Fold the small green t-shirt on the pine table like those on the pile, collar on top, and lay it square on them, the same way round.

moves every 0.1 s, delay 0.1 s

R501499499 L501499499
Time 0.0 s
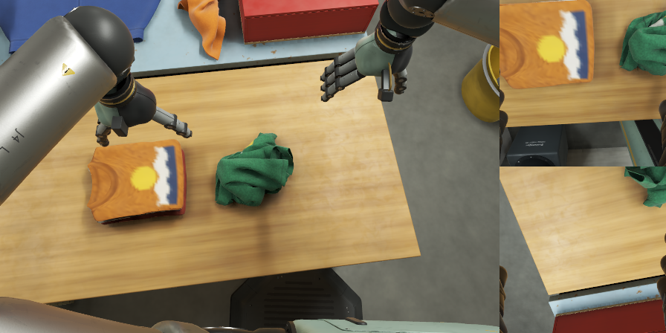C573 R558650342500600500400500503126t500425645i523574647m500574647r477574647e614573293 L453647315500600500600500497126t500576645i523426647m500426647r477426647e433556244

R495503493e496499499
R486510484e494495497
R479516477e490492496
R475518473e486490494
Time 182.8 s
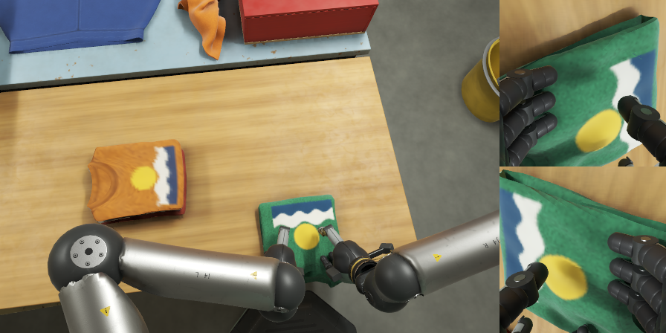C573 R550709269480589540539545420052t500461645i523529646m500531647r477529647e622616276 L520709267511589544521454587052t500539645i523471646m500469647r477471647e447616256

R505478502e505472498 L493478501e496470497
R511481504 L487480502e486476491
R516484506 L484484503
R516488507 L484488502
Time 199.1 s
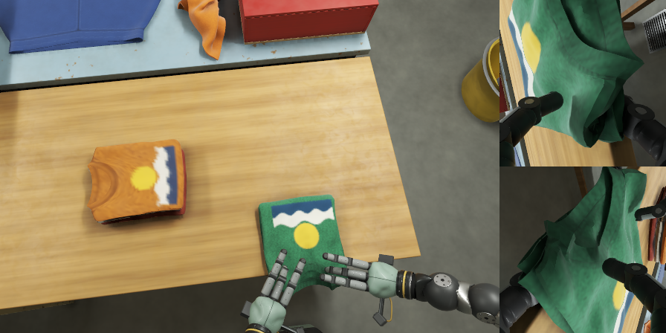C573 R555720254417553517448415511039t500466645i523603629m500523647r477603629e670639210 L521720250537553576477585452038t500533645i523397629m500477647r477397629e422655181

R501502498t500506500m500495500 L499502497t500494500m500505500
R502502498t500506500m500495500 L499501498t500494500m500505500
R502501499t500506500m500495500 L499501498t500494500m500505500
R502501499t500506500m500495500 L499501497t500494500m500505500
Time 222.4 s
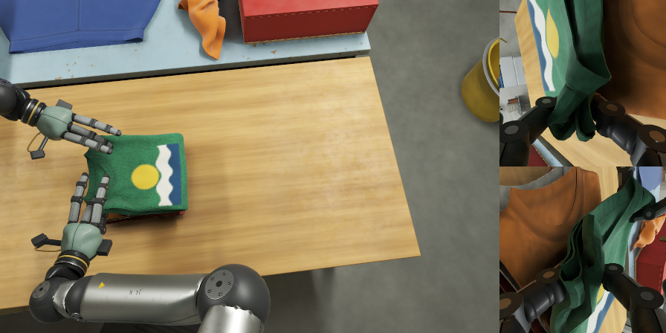C573 R417696291505553584504415553003t500486645i523578645m500507648r477578645e495625242 L413697327580554473449584517004t500510645i523423645m500488648r477422645e330606286

R497504496 L497504496
R497505497 L498504497
R498505497 L498504497
R498505497 L499505497
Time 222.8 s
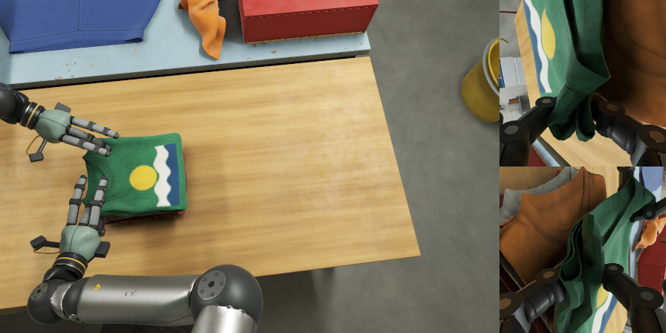C573 R416698290506553584504415553003t500486645i523578645m500507648r477578645e492626242 L412699326580553473450585517004t500510645i523423645m500488648r477422645e330608286

R499505498 L499504498501500500500
R499504498 L499503498
R499503498 L499503498
hold
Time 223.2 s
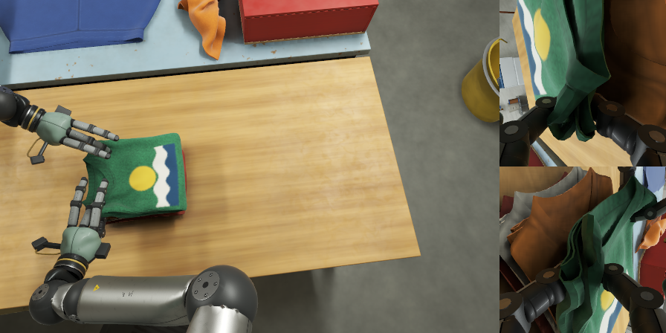C573 R415700289506553584504415553003t500486645i523578645m500507648r477578645e491627242 L411701325580553473450585517004t500510645i523423645m500488648r477422645e330609285

hold
R501499498
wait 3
R500498500 L501498498
R500497500t500509495i500505498m500482490r500505498 L502497498t500498498i500495498m500509496r500495498
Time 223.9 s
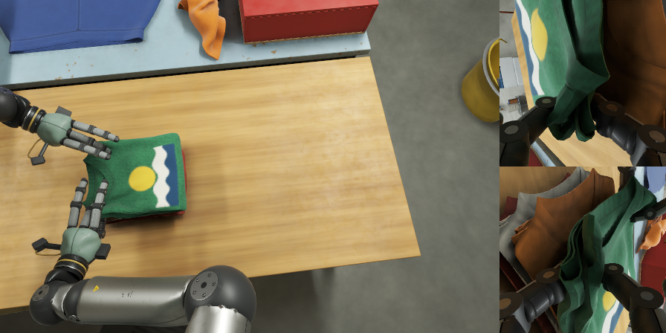C573 R415701289506553584504415553003t500486645i523578645m500507648r477578645e491627242 L411702325580553473450585517004t500510645i523423645m500488648r477422645e330609285

R501496500t500494499i500513493m500503497r500514492 L502496498t500511500i500484492m500494498r500486492
R501496501t500482500i500520487m500522499r500519489 L502495498t500522500i500484491m500481499r500478485
R501496501t500480500i500517489m500527499r500517489 L502495498t500523500i500487491m500478499r500482487
R501496500t500483500i500511492m500523500r500512491 L503496499i500494495
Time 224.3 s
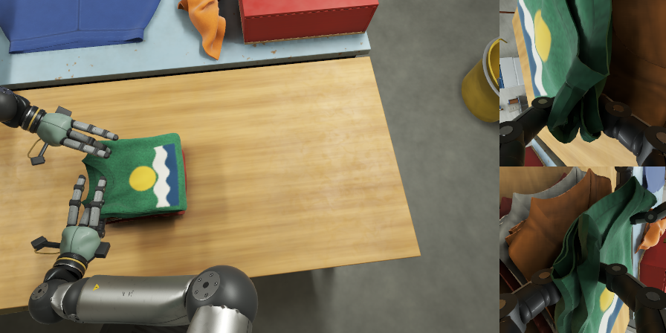C573 R415699290506553584504415553023t500477645i523593637m500518647r477594637e492627241 L412700325580553473450585517027t500523645i523408638m500478647r477406636e329608285

R500496500t500491500i500507495m500511500 L503496498i500494495m500493500r500495496
R500496501m500503500r500504497 L503496498m500498500r500497498
R501497501t500499500 L502497498
R501496500 L502496498
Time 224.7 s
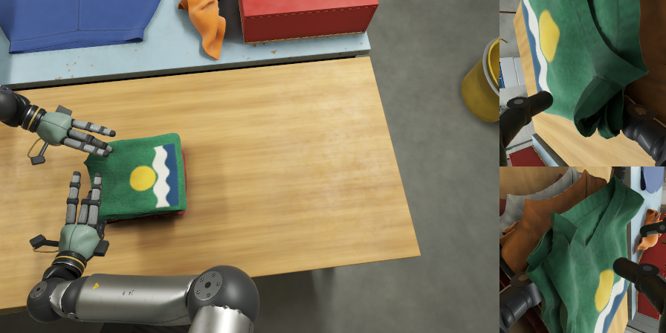C573 R415698291506553584504415553050t500465645i523602630m500533647r477602630e492627241 L413699325580553473450585517050t500535645i523406637m500467647r477398629e329608285

R501496500 L502496498
R501496501r500502498 L502496498
R500496500 L501496498t500499500i500495496
R500496499 L501496499
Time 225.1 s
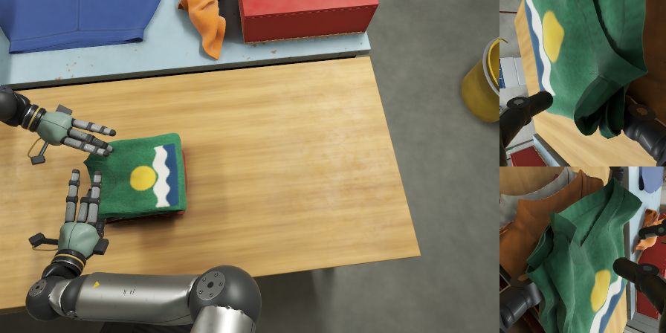C573 R415697292506553584504415553050t500465645i523603629m500533647r477601631e493626241 L413698324580553473450585517051t500535645i523406636m500467647r477397629e329607285

R500497497 L500496500
R500497496 L498496501i500496497
R499498494 L496497501i500496497
R499499493 L495498501i500496497
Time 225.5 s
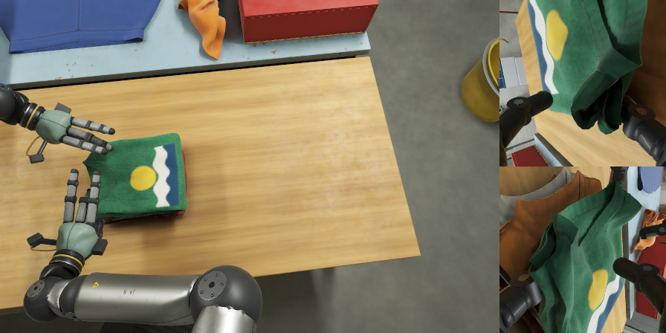C573 R415696291506553584504415553050t500465645i523603629m500533647r477601631e493626242 L413697325580553473450585517050t500535645i523402633m500467647r477397629e328606285

R498499491 L494499503i500496496
R498499490 L493499504
R498499489 L492499504
R498499489 L492499504
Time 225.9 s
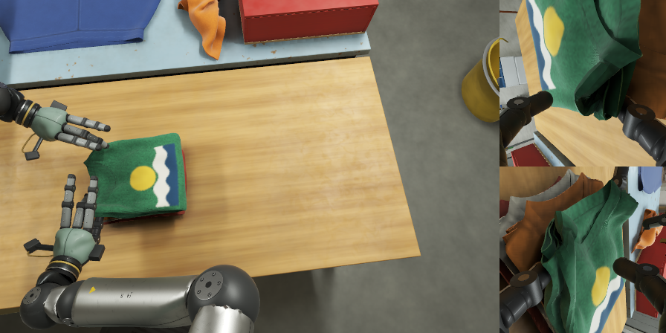C573 R414696287505553584504415553050t500465645i523603629m500533647r477601631e492626242 L410697327580553473450585517050t500535645i523398630m500467647r477397629e328606285

R498499489 L492499504
R498499488 L492498504
R497499487 L491498505
R497499487 L490498505
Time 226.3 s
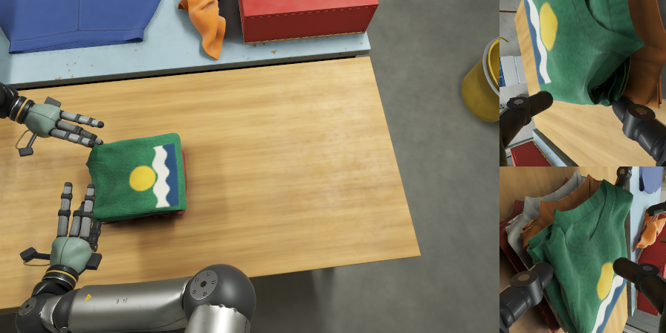C573 R412696283505553584504415553050t500465645i523603629m500533647r477601631e490626242 L406697330580553473450585517050t500535645i523398629m500467647r477397629e329606286

R497499487 L489498505
R497497486 L489497505
R497495485 L489495506
R497493485 L489492506
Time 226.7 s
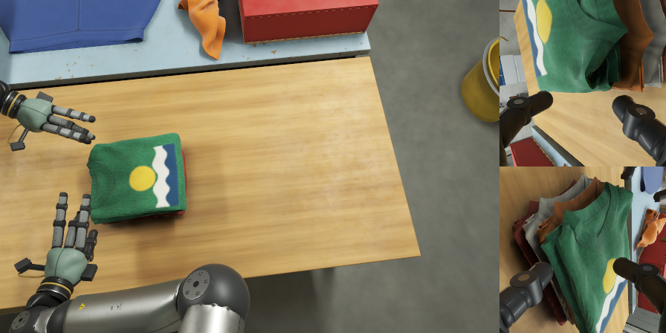C573 R411695277505553584504415553050t500465645i523603629m500533647r477601631e488627242 L401696333580553473450585517050t500535645i523398629m500467647r477397629e329605286

R497489485 L489489506
R497486485e500503498 L489486506
R497484486 L489484506
R498483488 L490482505
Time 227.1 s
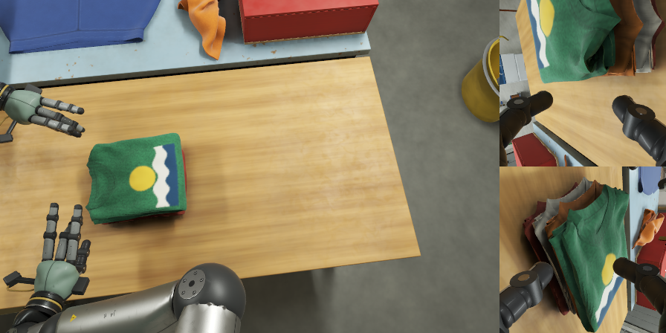C573 R409690271505553584504415553050t500465645i523603629m500533647r477601631e487627242 L396691336580553473450585517050t500535645i523398629m500467647r477397629e329602287

R499482490 L492482504
R499484491 L494483503
R499487493 L496486501
R499490495 L497489500
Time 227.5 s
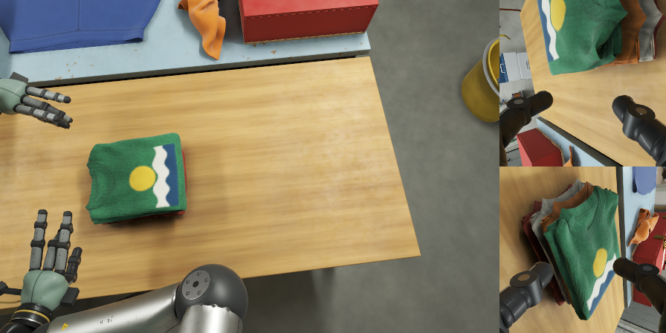C573 R408683267505553584504415553050t500465645i523603629m500533647r477601631e488627242 L392684338580553473450585517050t500535645i523398629m500467647r477397629e327598287

R500494497 L499493499
R500497498
hold
hold
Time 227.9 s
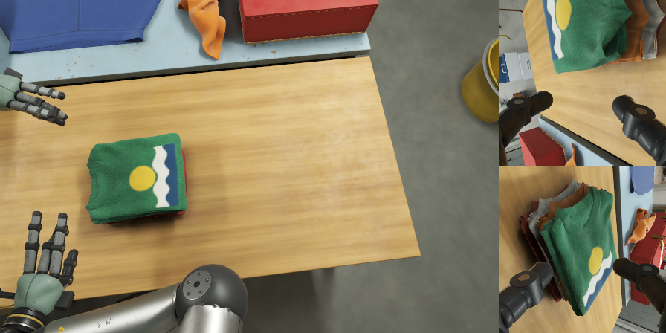C573 R408681266506553584504415553050t500465645i523603629m500533647r477601631e488627242 L391682339580553473450585517050t500535645i523398629m500467647r477397629e326597286

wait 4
L501498499
hold
hold
L501499498
R502498499t500496500m500504500 L500497498t500503500m500497500
R505495499500498500500t500493500m500507500 L499494497500501501500t500507500m500493500
R507492500500497500500t500490500m500510500 L498492497501502501500t500510500m500490500
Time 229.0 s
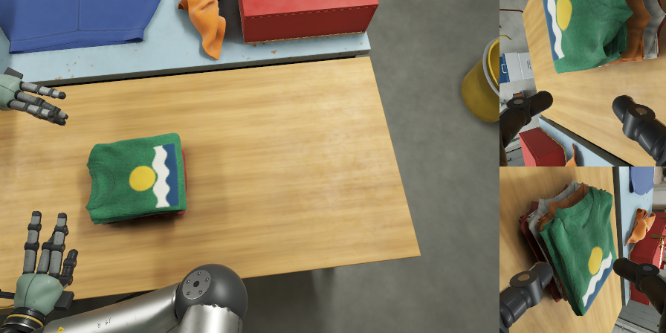C573 R408681266506553584504415553051t500465645i523603629m500534647r477601631e488627242 L391682339580553473450585517051t500535645i523398629m500467647r477397629e326597286

R508490500501497500500t500488500m500511500 L497490498501502501500t500512500m500489500
R508490500501497500500t500488500m500511500 L497490497500502502500t500512500m500488500
R508490500500497500500t500487500m500512500 L497489497501502502500t500513500m500488500
R509490500500497500500t500487500m500512500 L497489497501502502500t500513500m500488500
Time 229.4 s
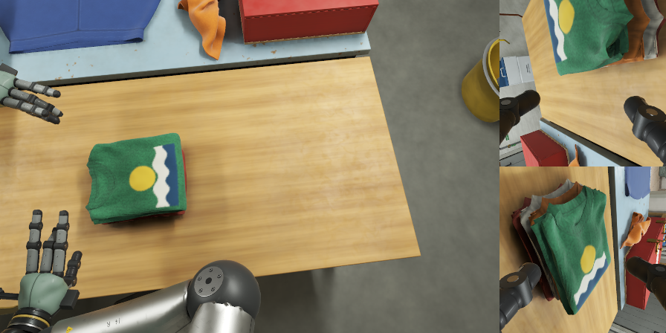C573 R411677267501553585501415553079t500451645i523603629m500548647r477601631e494622243 L390678338578555471448583520078t500548645i523398629m500452647r477397629e325592287

R510489500500496500500t500487500m500512500 L496488497501502502500t500513500m500489500
R510488500500496500500t500488500m500511500 L496488497501503502500t500512500m500489500e502487502
R510488500500496500500t500489500m500511500 L496487497501503502500t500512500m500489500
R511487501500496500500t500487500m500511500 L496486497501502502500t500513499m500489499
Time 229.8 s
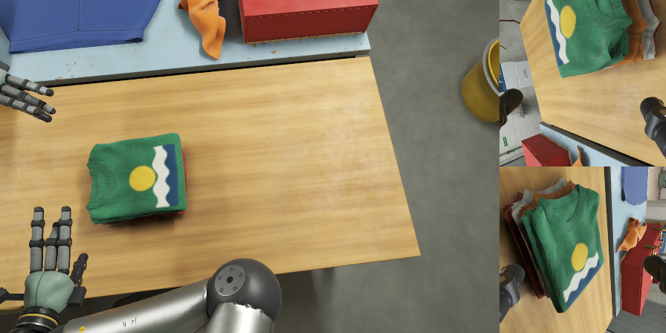C573 R415672267496553585497415553108t500437645i523603629m500563647r477601631e502618244 L388674337575558469447581523107t500563646i523398629m500438647r477397629e324586287

R511487501500496500500t500491500m500510499 L496487497501502502500t500512499m500490499
R511487500501496500500 L496487497501503502500t500507500
R511487500501495500500t500496500m500502500 L496487496501503502500
R512487501500495500500 L496486497501503502500t500501500
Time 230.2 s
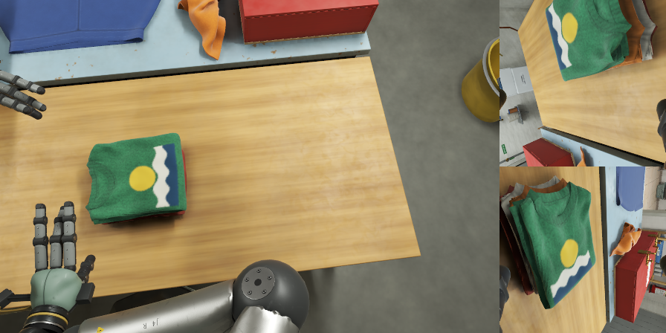C573 R419667268492553584495415553126t500427645i523603629m500574646r477601631e508615243 L386669337573560468446580526126t500575645i523398629m500427646r477397629e324583286

R511487500500496500500 L495486497501503502500
R511486500500496500500 L496486497501503502500
R511486501500495500500 L496486497501503502500e506493503
R511487501500495501500 L496486497501503503500e507494504
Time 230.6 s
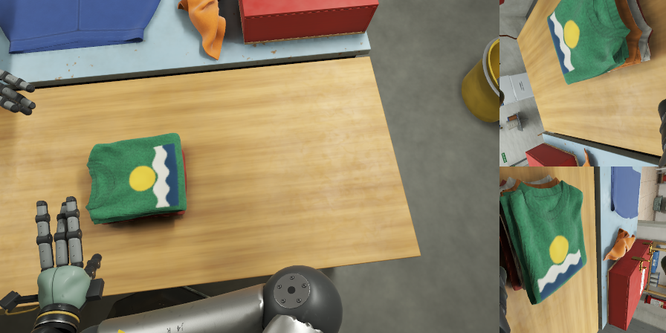C573 R425661269485553583490416553126t500424645i523603629m500574647r477601631e520610239 L383663336569563465444578530126t500575645i523398629m500426646r477397629e324577286

R511487500501496501500 L496487496500503503500e507492505
R511487500501496500500 L496486497501503502500e507492503
R511487501500496500500 L496487497501503502500
R511488500500496500500 L496488496501502502500
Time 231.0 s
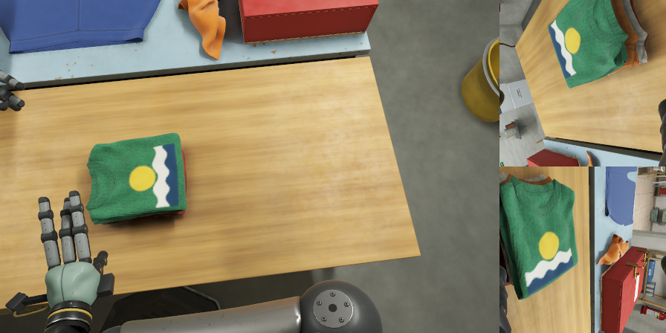C573 R429655270479553582487415551126t500424645i523603629m500574647r477601631e530609232 L381657335566566464443575533126t500575645i523398629m500426646r477397629e325573287

R510488500500496500500 L497487496501502502500
R507488500500496501500 L497488497501503502500e509493504
R508488500501496501500e513544455 L497489497500503502500e510495506
R504488500502496501500e501549453 L498490497500502502500e508496504
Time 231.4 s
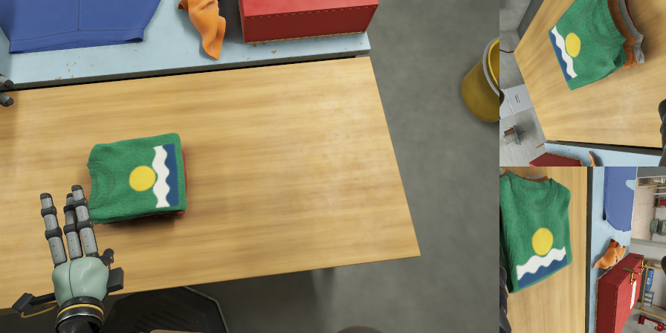C573 R433650270474554580484416551126t500424645i523603629m500574647r477601631e538625215 L379652334562568462442573536126t500575645i523398629m500426646r477397629e326570287

R499489499501496501500e486559450 L498492498e507497503
R501491500e475558447 L498494498500501501500e506497503
R509495501501500500500e469552444 L498495497e506498503
R503491501502498500500e454550446 L499494497501501501500
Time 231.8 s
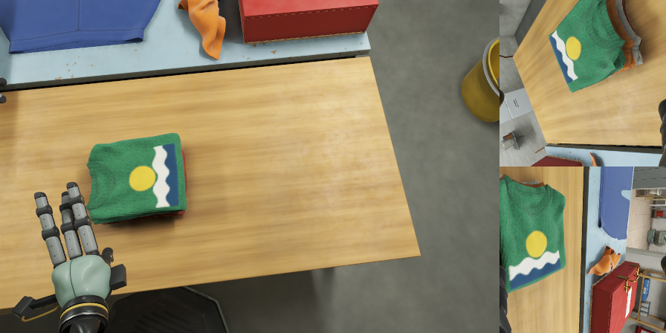C573 R433647270470553579482415550126t500424645i523603629m500574647r477601631e528651191 L378650334560570461441572537126t500575645i523398629m500426646r477397629e328568287

R497487501503497501500e433549447 L500494498
R503491502502499501500e422540445 L499495498500501500500
R516503502499502499500e427525446 L499496498500501500500
R516506500e456511467
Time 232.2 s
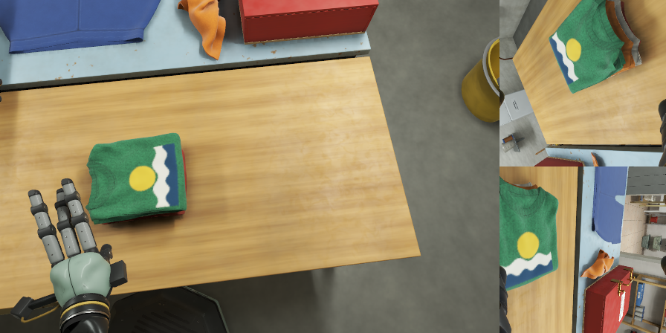C573 R434644271467552579481415548126t500424645i523603629m500574647r477601631e495669166 L377648334560570461442571539126t500575645i523398629m500426646r477397629e328567287

Re490502492
R505499500500501500500
Re501500503
hold
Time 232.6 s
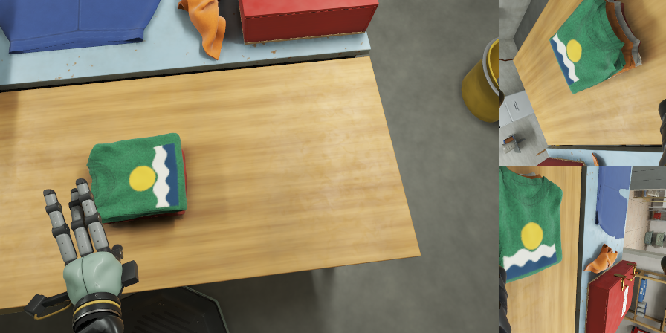C573 R438645271469553579481415550126t500424645i523603629m500574647r477601631e492669163 L377648334559570461442571539126t500575645i523398629m500426646r477397629e328567287

R499499498
hold
hold
hold
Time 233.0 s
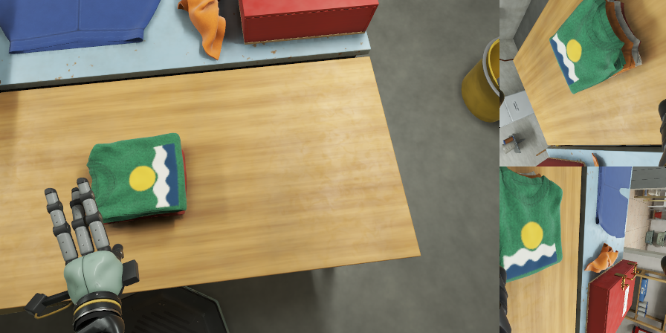C573 R437645271469553579481415550126t500424645i523603629m500574647r477601630e493669164 L377648334559570461442571539126t500575645i523398629m500426646r477397629e328567287

hold
hold
hold
hold
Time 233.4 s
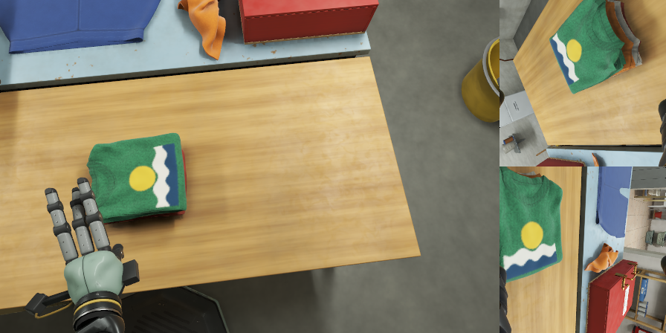C573 R437645271469553579481415550126t500424645i523603629m500574647r477601630e493669164 L377648334559570461442571539126t500575645i523398629m500426646r477397629e328567287

hold
hold
hold
hold
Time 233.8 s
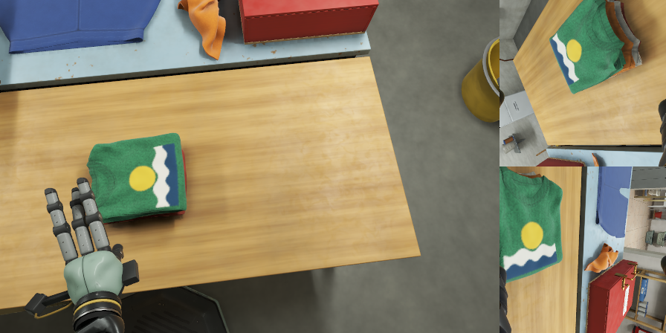C573 R437645271469553579481415550126t500424645i523603629m500574647r477601630e493669164 L377648334559570461442571539126t500575645i523398629m500426646r477397629e328567287

done
